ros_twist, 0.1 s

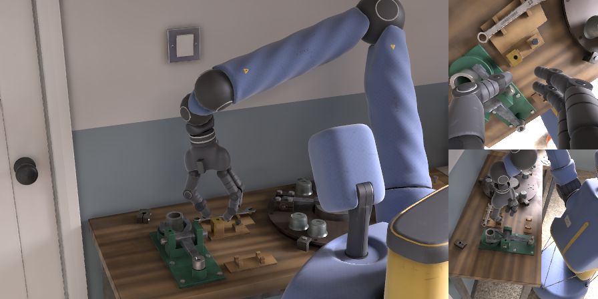R 519 -91 91, -11 -12 -99, -87 -47 16, 36, tips 0 -30 177, 15 29 178, -15 29 178. Camera -588 951 877, 67 -64 -38, -70 -72 -1

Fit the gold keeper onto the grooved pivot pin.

twist: {linear: {x: 0.056, y: -0.039, z: -0.016}, angular: {x: -0.09, y: 0.26, z: 1.23}}
gripper: {position: 0.037}
thumb: {thumb_x: 0.000, thumb_y: 0.000, thumb_z: 0.000}
index: {index_x: 0.000, index_y: 0.000, index_z: 0.000}
middle: {middle_x: 0.000, middle_y: 0.000, middle_z: 0.000}
